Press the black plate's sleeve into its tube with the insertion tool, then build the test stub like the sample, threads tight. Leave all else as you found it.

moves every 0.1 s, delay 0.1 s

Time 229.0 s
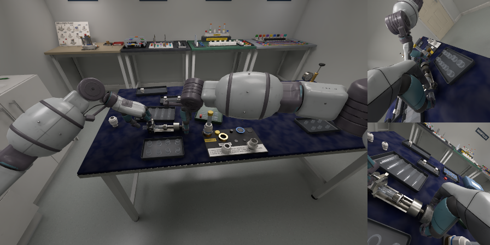C540 R502622386501600491499509600035t524520654i522593654m508556579e610549320 L450615380511595528401513495018t521468653i522415655m509445593e365599276 E499540

R497504495526499501500t499500499m500499507e507517494
R498503499513500501500
Rt499501500 Li503510498
Ri500498500
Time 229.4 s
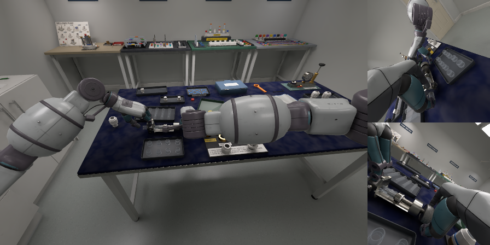C540 R501622384499594534499466594035t523520653i522595654m508555585e614554317 L450615380511595528401513495018t521468653i522415655m509445593e365599276 E499540

hold
R499505502501500500500t499503500i500501500m500499507 Li503511499
R499505502503500500500t499505500
R499505502504500499500t499505500
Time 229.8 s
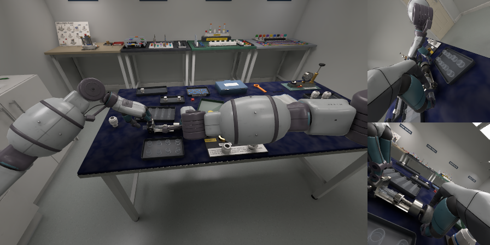C540 R501622384499594534499466594033t522521653i521595654m508554587e614554317 L450615380511595528401513495018t521468653i522415655m509445593e366599276 E499540

R499505502505500499500t499500500
Rt500511498i501488499m500500499 Li503512498
R500505504499500500500t501523495i503476496m500500496
R500505505494500500500t503532492i505468493
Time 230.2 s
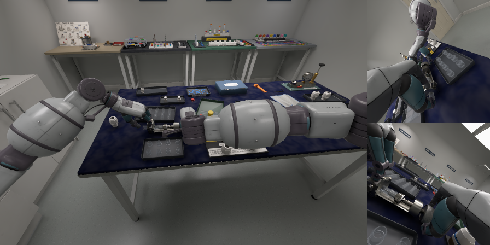C540 R501622384499592539498461592030t522524653i522595654m508554592e614556317 L450615380511595528401513495018t521468653i522415655m509445593e366599276 E499540

R500503506490500500500t502531492m500500496e499490502
R500503507482500499500t502533491i504469492m500500496e496493503
R500502509471500499500t502534491i504469492m500500496e494496504
R500501511465500500500m500500496 Li503512498
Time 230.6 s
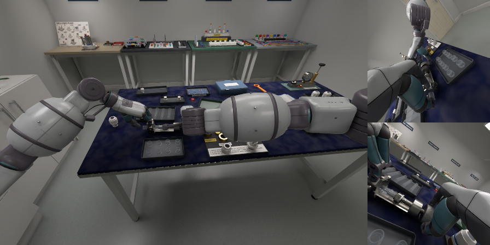C540 R501622385500597526498474597028t522524653i522592654m508554587e613554318 L450615380511595528401513495018t521468653i522415655m509445593e366599276 E499540

R500501511463500500500
R499501511462500500500m500500496
R499500511462501500500 Li503512498
R499499509471500501500 Li503512498
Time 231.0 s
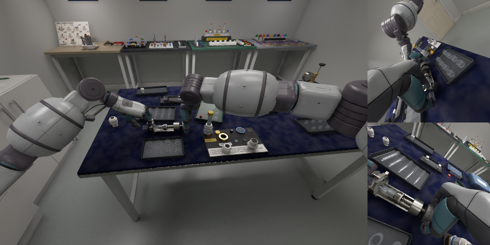C540 R502623385501597474498526597026t523525653i522589654m508554582e605551322 L450614380511595528401513495017t521468653i523415655m509445593e366599276 E499540

R499501505485500501500m500501498
Rt501528491i505471491
hold
Li502508499
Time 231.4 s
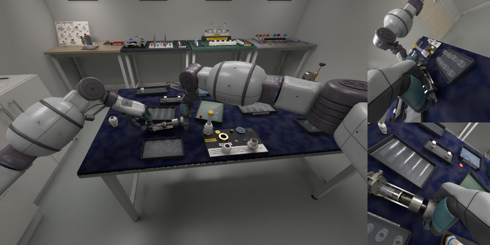C540 R501622386501586450498550586010t523538651i523581652m508555579e597553325 L449614380511595528401513495016t521468653i523419654m509445593e365599275 E499540

R499500504499500500500t500512497i501488497 Li502507499
R499500504497500500500t500499500i499500500 Li502506499
R500500502506500500500e507494498
R501501498523500500500i501500500 Li502505500
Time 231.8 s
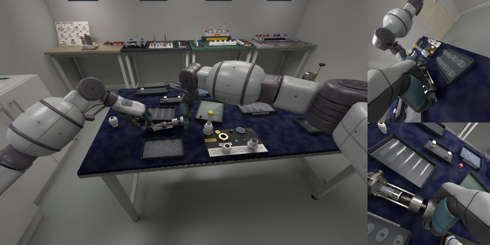C540 R501622386501586449499551586011t523537651i523581652m508555579e596553325 L449614380511595528401513495016t521468653i523419654m509445593e366599276 E499540

R501499494534500500500t501500500i500499500 Li502505500
R499500492537500500500t500499500i500499500e531496485
R498501493536499500500t500495500i499501499m500500501e524495488 Li502504501
R498502494534499500500t499490501i499505500m500499507e518506490
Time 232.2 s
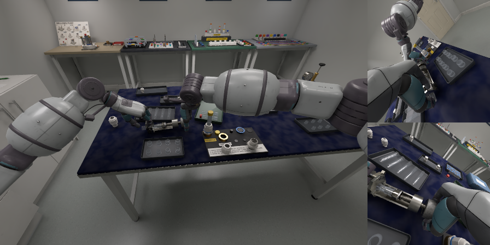C540 R502623386501599489499511599017t523534652i523587653m508555579e608550321 L449614380511595528401513495016t521468653i523418654m509445593e365599276 E499540

R498503494533499501500t499488501i499506500m500498509e511518492 Li502503501
R497502496523500501500t499490501i499506501m500499509
Rt500495501m500501507 Li503506499
Rt500498501i500502501 Li503507499
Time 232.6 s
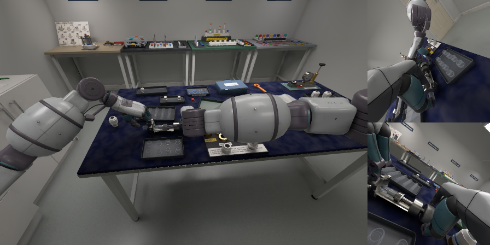C540 R501622384499594533498467594033t521521653i521595654m508553588e613554317 L449614380511595528401513495018t521468653i522415656m509445593e365599276 E499540

Rt500501500i500498500
Rt500502500i500499500m500500501
R499505502501500500500t500506500i500496500m500500501 Li503508499
R499505502503500500500t500505500i500495500
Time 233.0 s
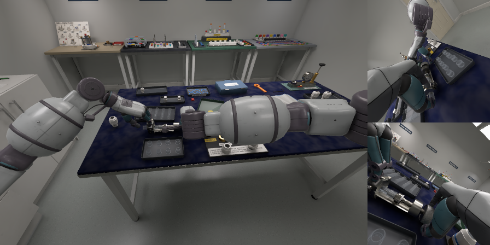C540 R501621384499594534499466594035t521520653i521596654m508554592e613555317 L449614380511595528401513495018t521468653i522414655m509445593e365599276 E499540

R499505501504500500500t501504500
R499505501505500500500 Li503508499
R499505502502500499500t502515497i502484497m500500497
R500505504498500499500t503527494i504473494m500499496
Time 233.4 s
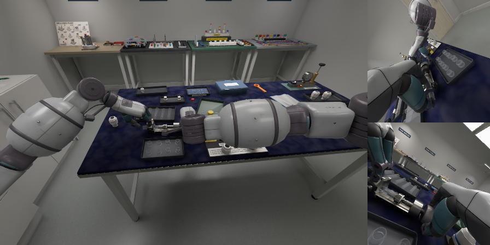C540 R501621384499592539499461592031t521523653i521594655m508554593e614556317 L449614380511595528401513495018t521468653i522415655m509445593e365599276 E499540

R500504505493500500500t503531492i505468492 Li503509499
R499503506487500500500t503533492i505468492m500500496
R499503508478500499500t503533491m500500496e496495503 Li503509498
R500502509469500499500m500500496e490494506
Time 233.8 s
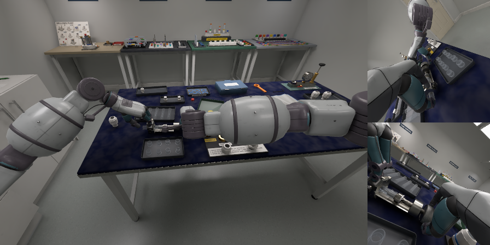C540 R501621385499595531498469595028t521524653i522592654m509554588e613555317 L450614380511595528401513495018t521468653i522415655m509445593e365599276 E499540

R500502510464500500500m500500496e486489509 Li503510498
R499501510463500501500
R499502510463500500500m500500496 Li503510499
R499502510464500500500
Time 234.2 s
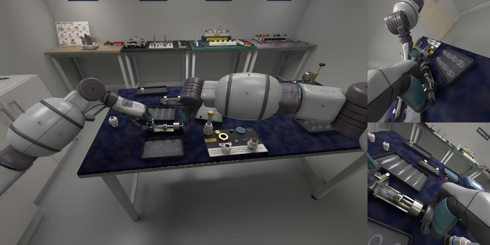C540 R501622385501599483498517599028t522524653i522591654m509554583e607552321 L450615380511595528401513495018t521468653i523414654m509445593e366599276 E499540

R499502508475500500500m500501497 Li503511499
R499502504489500500500
hold
hold
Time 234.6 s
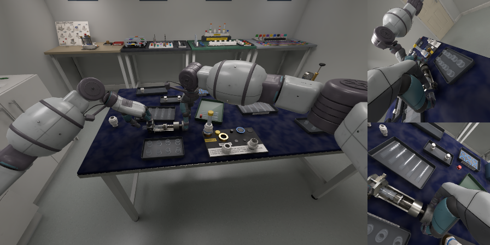C540 R501621386501587452498548587028t522524653i522591654m509555580e597552325 L450614380511595528401513495017t521468653i523415654m509445593e366599276 E499540

R499503502496500500500t502529493i504474494m500501499
R499503502497500500500t500512498i501489498 Li503510499
R500504499512501499500t500499500i500500501m500499500e515494494
R500504495528501499500i500501500m500499501e531492487
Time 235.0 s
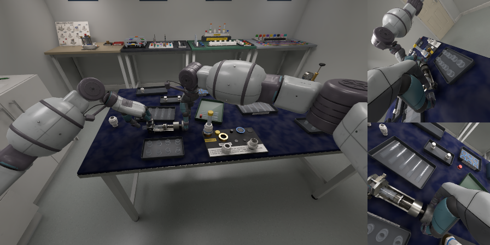C540 R501621386501587451498549587030t522524653i522591654m509556578e597553325 L450614380511595528401513495017t521468653i523415655m509445593e366599276 E499540

R500502493536500500500i500502500e535496484 Li503511499
R500502493537499500500t501500500e528497486
R499503494535499500500t500499500i500501500e520503489
R498504494534500501500e514514491
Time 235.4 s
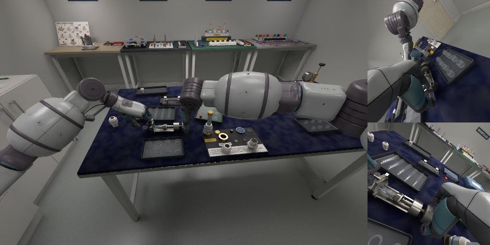C540 R501622385501600490499510599032t522522653i522594654m509555579e609550320 L450615380511595528401513495017t521468653i523415655m509445593e365599276 E499540

R498504495527500501500
R499503499514499500500
hold
R499504503t500499500i500498499
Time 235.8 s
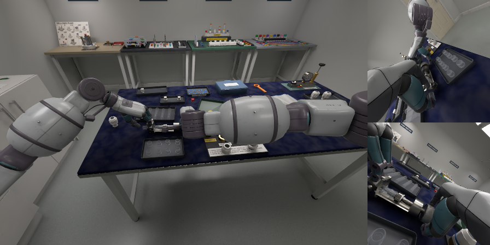C540 R501622384499594533498466594034t522521653i521596654m509555579e613555317 L450615380511595528401513495017t521468653i523415655m509445593e365599276 E499540

Ri500497499
R499504502501500500500t500503500i500500501m500500514
R499504502503500500500t500505500i500501501
R500504502504500500500
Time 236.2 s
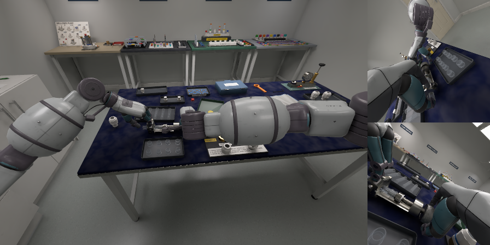C540 R501622384499594535498465594032t521523653i521597655m509554587e614555317 L450615380511595528401513495017t521468653i523415655m509445593e366599276 E499540

R500504502505500500500t500504500
Rt500508499i501489499m500500499 Li503512498
R499504504500501500500t501521496i503477496m500499496
R499504505495501500500t503531491i505466492
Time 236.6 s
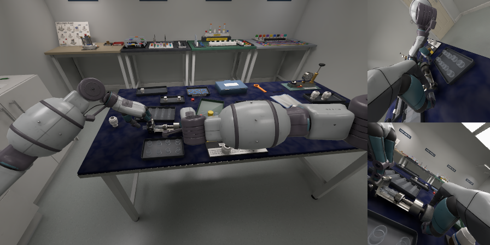C540 R501622384499592539498461592029t522526653i521596655m509555592e614557317 L450615380511595528401513495017t521468653i523415655m509445593e365599276 E499540

R499503505490500499500i505469492m500500496e498490503
R499502507483500499500t503533491i505468492m500500496e497492503
R499502509473500500500m500500496e493498504
R499502510465500500500t502534490m500500496 Li503512497
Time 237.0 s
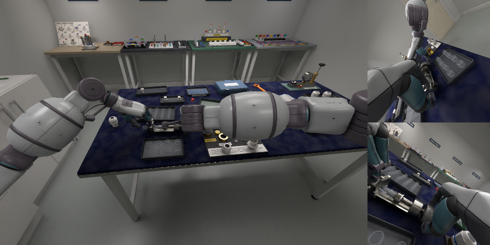C540 R501622385500598521499479598028t522526653i522593654m509554587e613555318 L450615380511595528401513495017t521468653i523416655m509445593e366599276 E499540

R499503510463500500500
R499502511463500500500m500500496
R499502511463500500500
R499502509470500500500m500500496e470499513
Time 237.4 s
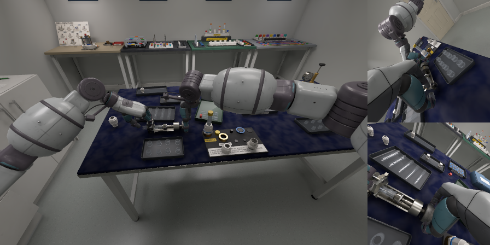C540 R501622386501595469498531595027t522526653i523593654m509554582e605553322 L450615380511595528401513495017t521468653i523416654m509445593e366599276 E499540

R499503505484500500500
Rt503533490m500501498
Li503511499
hold
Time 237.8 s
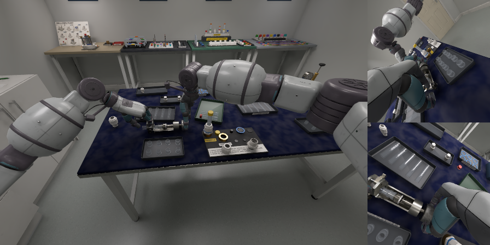C540 R501621386501587451498549587027t522526653i522593654m509555579e597552325 L450615380511595528401513495017t521468653i523416654m509445593e366599276 E499540

R500505501498500500500t502519496i502482497
R500504501496500500500t500502500i500498500
R500505500503500499500t500499500i500501500
R500506497520500499500
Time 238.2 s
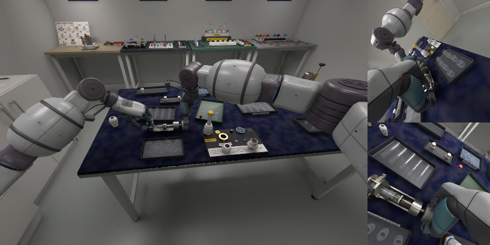C540 R501621386500586449498551586029t522526653i522594654m509555579e596552326 L450614380511595528401513495017t521468653i523416655m509445593e366599276 E499540

R501505494533501500500t500501499i500502500
R500502493537500500500t500501499e532495485
R499502493537500500500i500501500e524495488
R498503494535500500500e518506490
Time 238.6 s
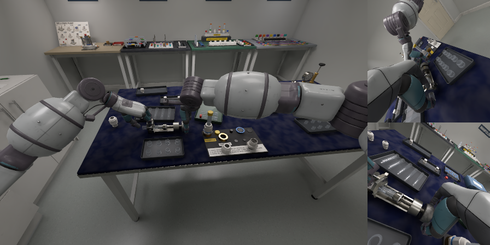C540 R501622386501600495498505600032t522523653i522596654m509555579e608551321 L450615380511595528401513495017t521468653i523416655m509445593e365599276 E499540

R498505494533499500500i499499500m500499514e513519491
R498504496522499501500t500506500i500494500m500499512e507516494
R498503499509500501500t500512499i501488499m500500505
Rt501514498i502485498m500500496
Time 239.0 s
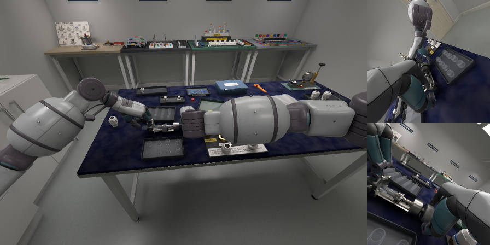C540 R501622384499594533498467594029t522525653i522596654m509554590e613556317 L450614380511595528401513495017t521468653i523416655m509445593e365599276 E499540

Rt500510499i501489499m500500496 Li503510499
Rm500500496
R499502502502500500500t502519496i503480497m500500496
R499503501504500500500t503530492i505469493 Li503511498
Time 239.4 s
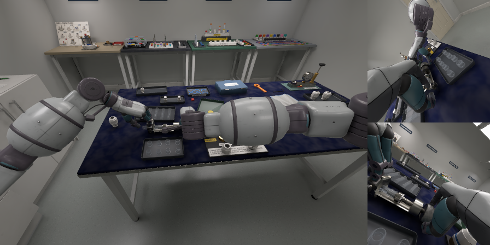C540 R501622384499594534499466594028t521526653i521595654m509554584e613556317 L450614380511595528401513495017t521468653i523416655m509445593e365599276 E499540

R499503501504500500500t503531491i505468492m500501497
R498503501504500500500t503532491i504466492
R498503502502500500500m500501498
R499503503498500499500m500501498
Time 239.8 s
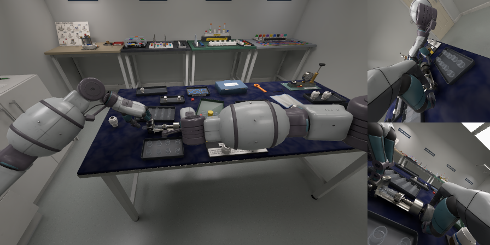C540 R501622384499592540499460592027t521528653i521595654m509555581e614558317 L450614380511595528401513495017t521468653i523416655m509445593e365599276 E499540

R499503505493500499500
R499502506488500500500 Li503510498
R499501507479500500500e496494503
R500500509470500499500e491494506
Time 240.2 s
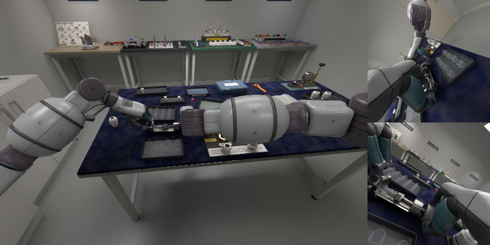C540 R501622385500596527498473596028t521527653i521595655m509556579e613556317 L450615380511595528401513495017t521468653i523416655m509445593e365599276 E499540

R499501511465500500500e484490510
R499502511464500500500
R499504510464500500500
R499505510465501500500
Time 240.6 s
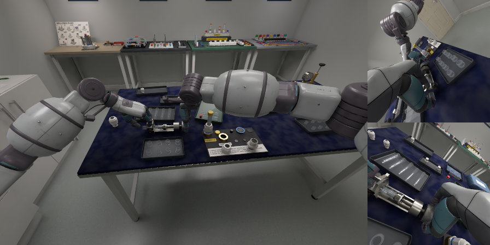C540 R501622386501597476498524597028t521527653i521594655m509556579e607553321 L450615380511595528401513495017t521468653i523416654m509445593e366599276 E499540

R499504507476501500500
R499504503490500500500
R500505501497500500500 Li502510499
R500506500
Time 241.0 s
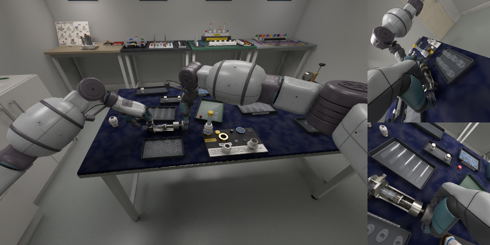C540 R501621386501587451498549587028t521527653i521594655m509556579e597553325 L450615380511595528401513495017t521468653i523416654m509445593e366599276 E499540

Rt503528493i504472494
R499506501497500499500t501512498i501488499
R499505501t500499500i500500501
R500506498509500499500i500501500e513495495
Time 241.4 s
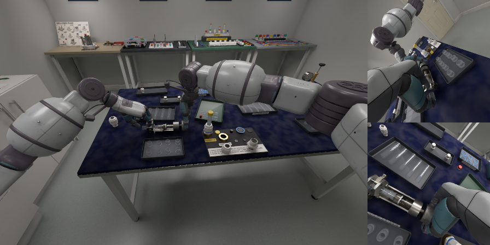C540 R501621387501586450498550586029t521525653i521594655m509556579e596554326 L450614380511595528401513495017t521468653i523416655m509445593e365599276 E499540

R500506495526500500500
R501505493536500500500t500501500i500503500
R500503493537500500500i500503500e531497485
R499504493536500501500i500502500e522500488
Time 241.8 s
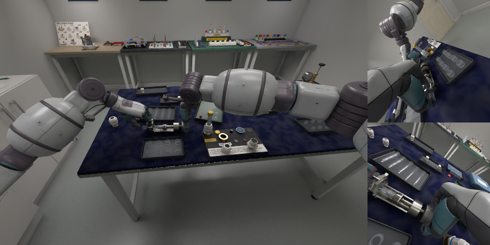C540 R501622386501599487498513599033t521522653i521596655m509556579e606552322 L449615380511595528401513495017t521468653i523416655m509445593e365599276 E499540

R498504494535500501500t500502499i500500499e516511490
R498504494530499501500i500498500e508517493
R498503497517499500500i500497500e504512496
Ri500499500m500498514
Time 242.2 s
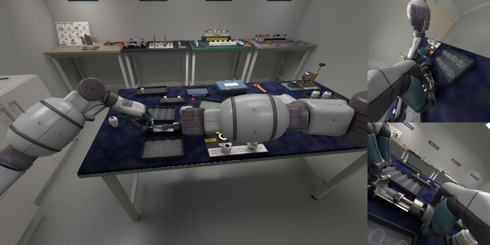C540 R501622384500595532498468595032t521524653i521596654m509556579e613555317 L450615380511595528401513495017t521468653i523416655m509445593e365599276 E499540

Rt501505500i501495500m500498512
Rt501509499i501492499m500500505
R498503502501500501500t502514498i502487498m500500496
R498503501503500501500t502523495i503477495
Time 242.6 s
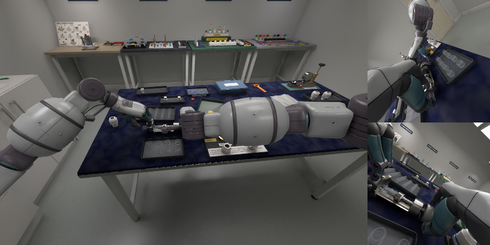C540 R501622384500594534498466594029t521525653i521595654m509554589e613557317 L450615380511595528401513495017t521468653i523416655m509445593e366599276 E499540

R498503501504500500500t504531492i505469493m500500496
R498503501504500500500m500500496
R498503501503500500500t504532491i505468492m500500496 Li502509499
R498503502500500500500m500500497
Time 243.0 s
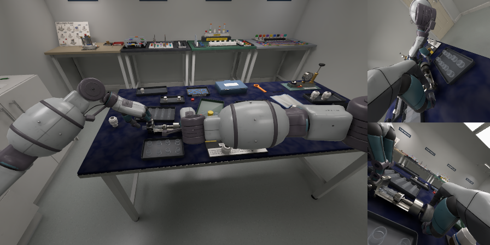C540 R501622384499592539499461592027t521526653i522594654m509554583e614558317 L450615380511595528401513495017t521468653i523416655m509445593e365599276 E499540

R498503504496500499500m500501497
R498502505492500499500
R498501506486500500500
R499500508475500500500e496496503
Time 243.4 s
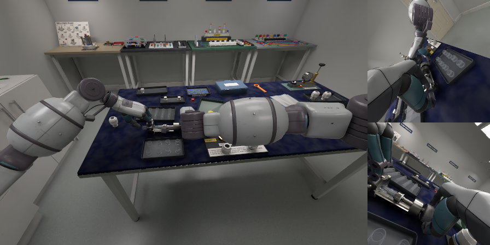C540 R501622385500595531499469595027t521527653i522594654m509555579e613557317 L450615380511595528401513495017t521468653i523416655m509445593e365599276 E499540

R499500510467500500500
R499501510464500500500
R498502510464500500500
R498504510464500500500
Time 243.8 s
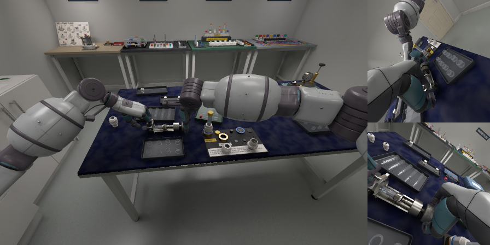C540 R501622386501599484499516599027t521527653i522594654m509555579e608554320 L450615380511595528401513495017t521468653i523416655m509445593e366599276 E499540

R498504509469500501500e468499515
R498503506482500501500
hold
hold
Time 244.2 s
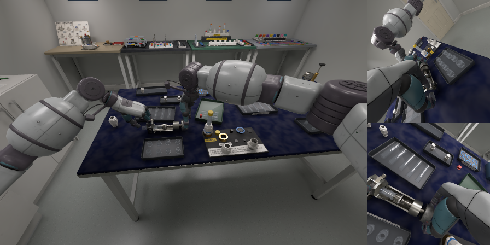C540 R501621386500587451498549587028t521526653i522594654m509555579e597553325 L450614380511595528401513495017t521468653i523416655m509445593e366599276 E499540

R499505501497500499500t504529493i504471494m500501499
R499505501498500499500t502513498i502487498 Li502508499
R499505498512500499500t499500500i499500500m500499500
R500505494529500500500t500500499i500501500m500499501
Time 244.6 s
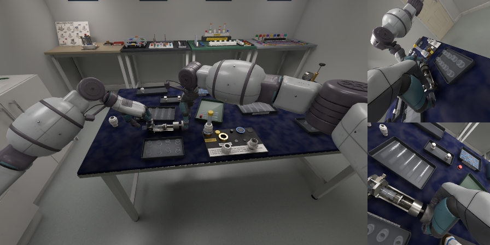C540 R501621386501588452498548588029t521525653i522593654m509556579e597553325 L450614380511595528401513495017t521468653i523416655m509445593e366599276 E499540

R500504492537500500500t500501499i500502500
R500503493537500500500t500501500i500501500e528496486
R499504494535500501500t501500500e520500489 Li503508499
R499504494534500501500t501499501m500499506e515513490
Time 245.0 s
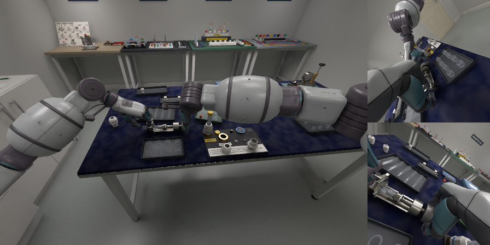C540 R501622385501600503498497600032t520523653i521596654m509555579e609553320 L450615380511595528401513495017t521468653i523416655m509445593e365599276 E499540

R498504494527500501500t501503500i500497500m500500513e508518493
R498503497514500500500t501507500i501493500m500500508
Rt501510499i501489499m500501499
R498503502501499500500t500507499i501492499m500500496
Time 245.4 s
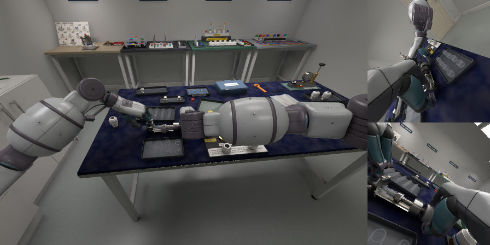C540 R501622384500594534499466594029t521525653i521596655m509554589e613557317 L450615380511595528401513495017t521468653i523416655m509445593e365599276 E499540

Rt501505499i501493499m500500496
Rt501504500i501495500m500500496 Li502507499
R499503502500500500500t501510498i502489499m500501497
R498503501502500500500t502521496i503479497
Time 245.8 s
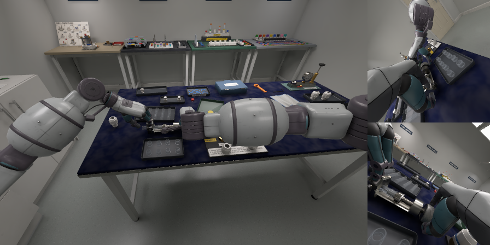C540 R501622384499594534498466594029t521525653i521595654m509555583e613558317 L450615380511595528401513495017t521468653i523416655m509445593e365599276 E499540

R498503501504500500500t503532491i505468492m500500499
R498503501505500500500i505467492m500500498
Rt503532491i505466491m500500497
R499503502499500500500
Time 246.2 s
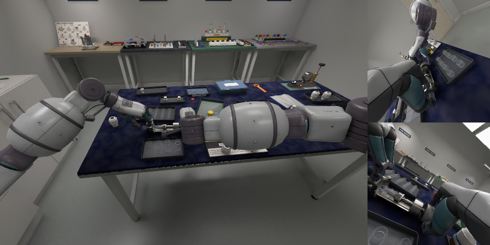C540 R501622384499592539499461592027t521527653i522595654m509555582e614559316 L449615380511595528401513495017t521468653i523416655m509445593e365599276 E499540

R499503504495500500500m500501498
R499502505491500499500
R499501506483500499500
R499500509473500500500e495496504
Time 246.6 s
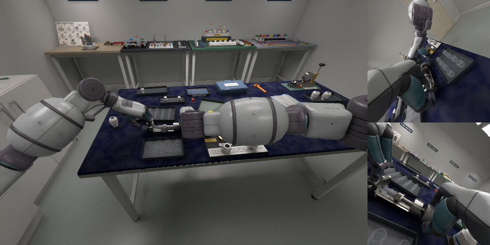C540 R501622384500596530498470595028t521527653i521595654m509556579e613558317 L450615380511595528401513495017t521468653i523416655m509445593e365599276 E499540

R499501510467500500500
R499502511465500500500
R499503510464500500500
R499504510464500500500
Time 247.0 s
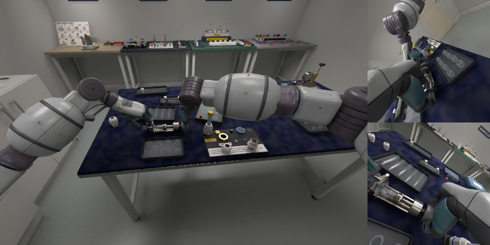C540 R501622386501598482498518598028t521527653i521594654m509556579e608555320 L450614380511595528401513495017t521468653i523416655m509445593e365599276 E499540

R499504510464500500500e460500517
R499502509464501500500e454502517
R499503506470501500500e458505514
R499504503484500500500
